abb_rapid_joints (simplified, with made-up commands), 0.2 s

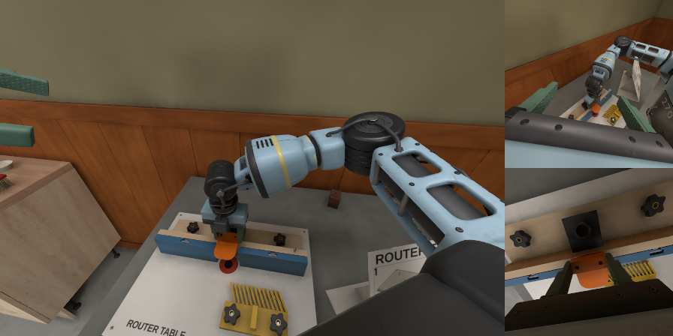R joints 107 22 -110 99 -86 72 105, 435 -78 124, 1 -1 -100, -50 -87 0, 59. L joints 85 44 -26 112 -71 78 -17, 401 140 526, 25 -88 -40, -96 -17 -21, 110. Torso joints 510. Base. Camera 105 -30 592, 77 -28 -57, -34 -94 0
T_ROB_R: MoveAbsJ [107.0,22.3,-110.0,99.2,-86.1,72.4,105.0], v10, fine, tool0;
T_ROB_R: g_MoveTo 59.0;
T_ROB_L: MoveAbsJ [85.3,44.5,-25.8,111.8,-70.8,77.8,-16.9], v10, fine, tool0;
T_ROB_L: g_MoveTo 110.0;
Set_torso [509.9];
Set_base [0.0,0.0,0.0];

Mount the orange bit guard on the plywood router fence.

T_ROB_R: MoveAbsJ [106.5,22.2,-110.2,99.0,-86.6,72.0,105.0], v30, fine, tool0;
T_ROB_R: g_MoveTo 47.7;
Set_base [0.0,-0.1,0.0];
